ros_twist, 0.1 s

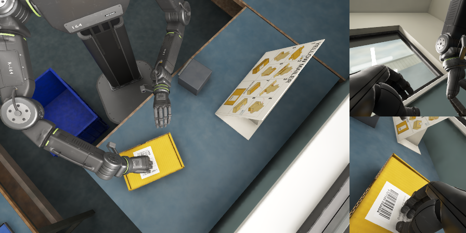R 591 -59 90, 1 -5 -100, 25 97 -4, 14, tips 13 26 105, 18 52 105, 3 52 105, -11 53 102, -23 55 92. L 497 62 192, 85 -34 -41, -38 15 -91, 22, tips 12 -22 105, 18 -57 105, 3 -56 105, -11 -57 102, -23 -59 92. Base. Camera 704 27 1045, -24 11 -96, 41 91 1

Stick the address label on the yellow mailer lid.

right_twist: {linear: {x: -0.024, y: -0.010, z: 0.033}, angular: {x: 0.00, y: 0.00, z: 0.00}}
right_gripper: {position: 0.015}
right_thumb: {thumb_x: 0.000, thumb_y: 0.000, thumb_z: 0.000}
right_index: {index_x: 0.000, index_y: 0.000, index_z: 0.000}
right_middle: {middle_x: 0.000, middle_y: 0.000, middle_z: 0.000}
right_ring: {ring_x: 0.000, ring_y: 0.000, ring_z: 0.000}
right_little: {little_x: 0.000, little_y: 0.000, little_z: 0.000}
left_twist: {linear: {x: 0.001, y: -0.002, z: 0.006}, angular: {x: 0.00, y: 0.00, z: 0.00}}
left_gripper: {position: 0.022}
left_thumb: {thumb_x: 0.000, thumb_y: 0.000, thumb_z: 0.000}
left_index: {index_x: 0.000, index_y: 0.000, index_z: 0.000}
left_middle: {middle_x: 0.000, middle_y: 0.000, middle_z: 0.000}
left_ring: {ring_x: 0.000, ring_y: 0.000, ring_z: 0.000}
left_little: {little_x: 0.000, little_y: 0.000, little_z: 0.000}
cmd_vel: {linear: {x: 0.000, y: 0.000}, angular: {z: 0.00}}
